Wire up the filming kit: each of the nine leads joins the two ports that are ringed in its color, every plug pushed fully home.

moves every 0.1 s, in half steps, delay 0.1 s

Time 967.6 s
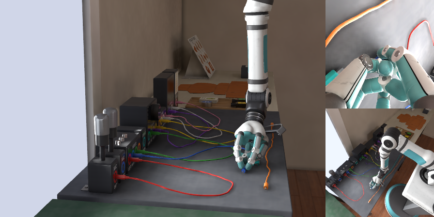C512 R565618617475571435403478513015t500515626i509496647m505513645r515491605l522508581e586471657

R477478443500522500500
R473478442500528500500
R471480444502532500500
R468482449502534500500
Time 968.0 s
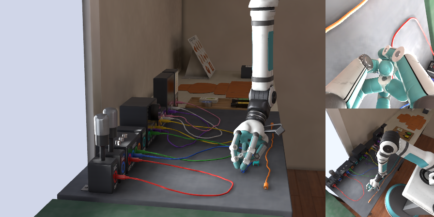C512 R560615607466572439406479528015t500515626i508497646m504512645r515491605l522508581e588468646

R467486455500536500500
R464488462500538502500
R467490467500538502500
R468492469500538500500
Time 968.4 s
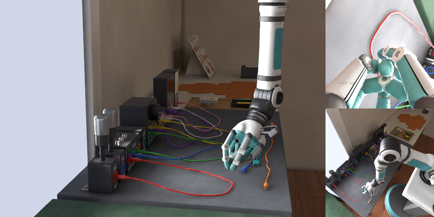C512 R552612597451572451417479552015t500516626i508497646m504512645r515491605l522508581e593465632

R464494472500538500500
R461494477502538500500
R457496480502538498500
R452496485502538498500
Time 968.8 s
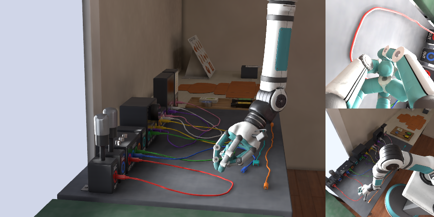C512 R542611590439573469437479575015t500516626i508497646m504512645r515491605l522508581e599465619

R447496490502538498500
R442496493502538498500
R436496498501538496500
R434498504501536494500
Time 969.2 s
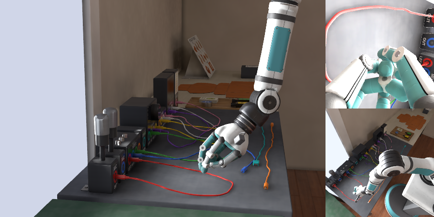C512 R531611588435575486457479588015t500516626i508497646m504512645r515491605l522508581e600468616

R431500511501534494500
R430500515501530494500
R432500515499526494500
R434500517499522492500
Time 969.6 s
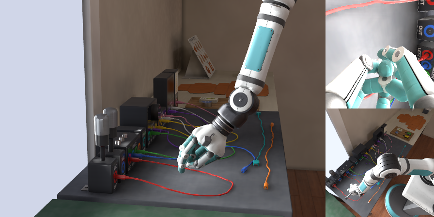C512 R516611590437578502479480596015t500516626i508497646m504512645r515491604l522508581e597473615

R434500518498516490500
R434500518498512490500
R439500520498508490500
R444500519498504490500
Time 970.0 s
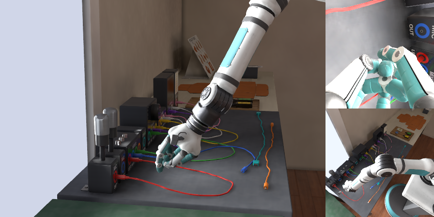C512 R499612594444583509491483598016t500516625i508497646m504512645r516491604l522508581e592483620

R451500519499502492500
R466500513499502494500
R487498507
hold
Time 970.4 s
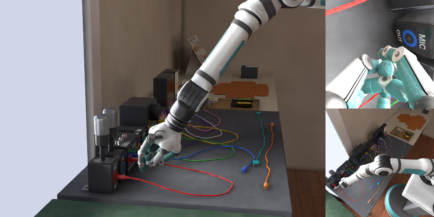C512 R489613597449586510492484598016t500516626i508497646m504512645r516491604l522508580e589489623

hold
R502498502
Ri510497501m509508501
Rm510508502
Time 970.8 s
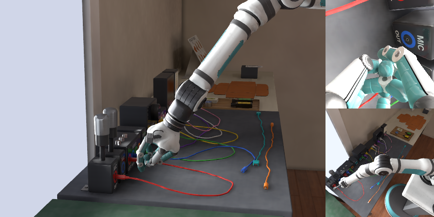C512 R490613597449586510492484598016t500516626i508497646m504512645r516491604l522508580e589489623

Ri510497500m510508502
Ri511497500
Ri509497501
hold
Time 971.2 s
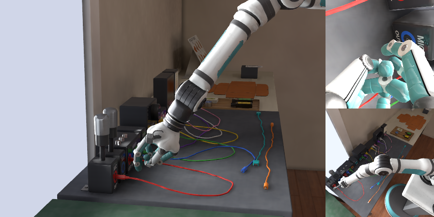C512 R489613597449586510492484598024t500516626i519494646m514521646r516491604l522508580e589489623

hold
hold
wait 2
R499488486501500504500
R494478471501500508500
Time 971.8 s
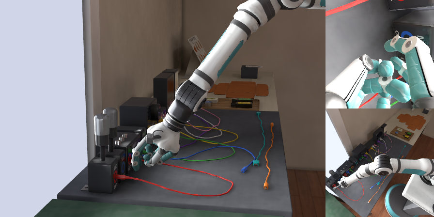C512 R489613597449585510492484598025t500517626i525492647m515521647r516491604l522508580e589489622

R492472459502498512500
R491472455503500516500
R488480449503500516500
R488492447503500516500
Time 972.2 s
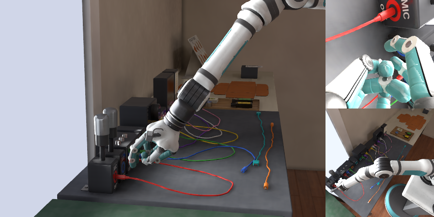C512 R487607587441580511493482598025t500517625i525492647m515521647r516490604l522508580e592491617

R487504454503500516500
R485514462503500514500
R486520478
R486522492501500504500
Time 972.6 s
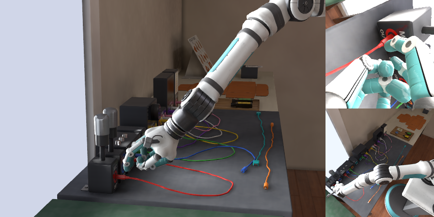C512 R483610578434574513495479598025t500517625i525492647m515521647r516490603l522508580e593501613

R486520503
R489520504
R494510503
hold
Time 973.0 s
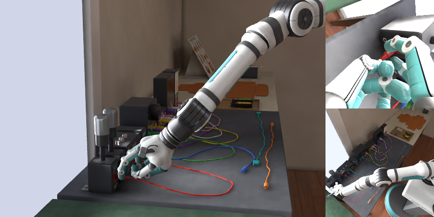C512 R480614578433573513496478598025t500517625i525492647m515521647r516490603l522508580e593508613

R502496502
hold
hold
Ri491503500m494492500
hold
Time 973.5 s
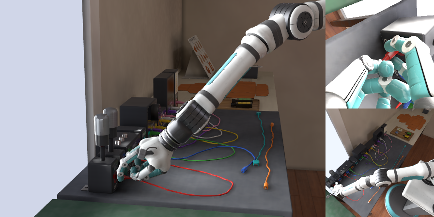C512 R480615578433573513496478598024t500517625i524492647m514520647r516490603l522508580e593510613

hold
Ri494502499m495491498
Ri492504498m494488497
Ri490505496m494485495
Ri489507494m494483492
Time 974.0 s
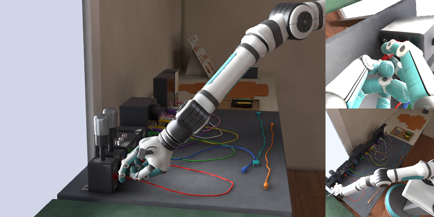C512 R479614578433573513496479598020t500517624i517493648m509515649r516490603l522508580e593509613

Ri489508492m497484491
Ri490510492m501486493
Ri492512492m505488494
hold
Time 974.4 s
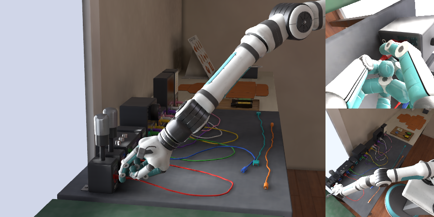C512 R479614578433573513496478598019t500517624i515493647m508514648r516490603l522508579e593510613

hold
R508496500
R510496500
R512496500
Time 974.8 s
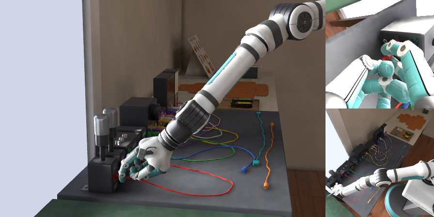C512 R480614578433573513496478598021t500517625i517494647m511515647r516490603l522508579e593509613

R514496501
hold
R510496500
hold
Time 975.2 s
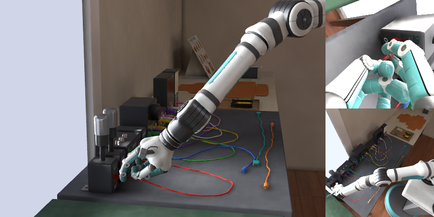C512 R480614578433573513496479598022t500517624i518494647m513516648r516490603l522508579e593508613

hold
Ri499500500m499500500
Ri511497500m505506500
Ri510497499m507509500
Ri510498499m507508499
Ri503499500m502502500
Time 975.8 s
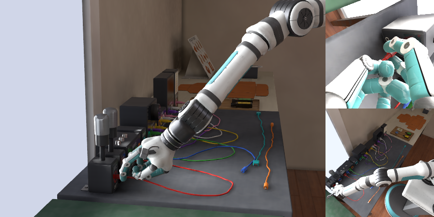C512 R481614577433573513495479598026t500518624i525492647m516521648r517490603l522508579e593507613

Ri499500500m498498499
Ri497501500m497497499
Ri497501500m497498499
hold
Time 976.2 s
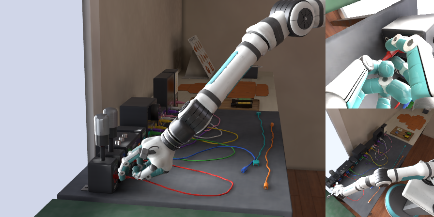C512 R481614578433573513496479598027t500518624i526492647m516522647r517490602l522508579e593507613

hold
R510486500
R518474501
R523468506
R527470513
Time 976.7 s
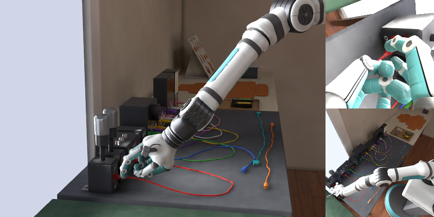C512 R483612577433573513496479598027t500518624i525492647m516522647r517490602l522508579e593503612

R523472516
R519478517
R513488514
hold
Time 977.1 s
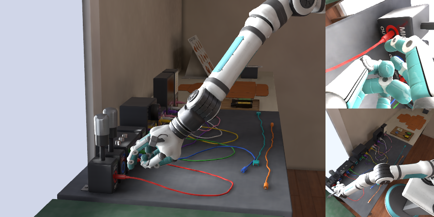C512 R487606581433573513495479598027t500518624i525492647m516522647r517490602l522508579e594491613

hold
hold
Rt500508489r494496508
Rt500482516r492499511
Rt500483509r491499512
